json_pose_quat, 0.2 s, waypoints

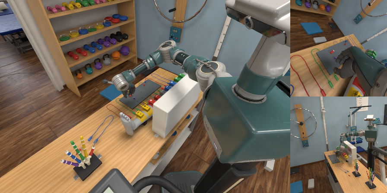R 424 -492 891, 0 -1 -100, -29 -96 1, 18, tips 15 30 124, 21 63 125, 4 64 125, -13 64 122, -28 66 109. Base. Camera 340 265 1577, -4 -73 -68, -100 6 -1
{"arm": {"position": [0.424, -0.492, 0.891], "rotation": [0.007, 0.989, -0.145, 0.000], "gripper": 0.018, "thumb": [0.015, 0.030, 0.124], "index": [0.021, 0.063, 0.125], "middle": [0.004, 0.064, 0.125], "ring": [-0.013, 0.064, 0.122], "little": [-0.028, 0.066, 0.109]}, "base": [0.000, 0.000, 0.000]}

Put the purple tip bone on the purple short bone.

{"arm": {"position": [0.401, -0.529, 0.870], "rotation": [0.003, 0.975, -0.222, -0.002], "index": [0.021, 0.064, 0.125], "little": [-0.027, 0.067, 0.109]}}
